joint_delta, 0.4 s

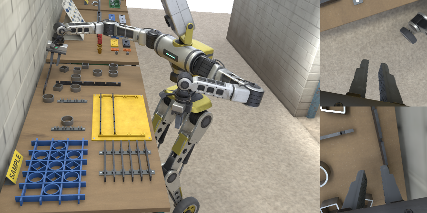R joints 88 67 -85 61 -96 82 -67, 502 -561 107, 17 -9 -98, 86 -48 19, 24. L joints 116 84 -105 125 -82 98 -19, 325 346 151, 0 0 -100, -86 -51 0, 18. Torso joints 400. Base. Camera 1223 1248 975, -56 -65 -51, -79 61 10

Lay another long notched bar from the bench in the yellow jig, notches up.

R484430504367494448437500
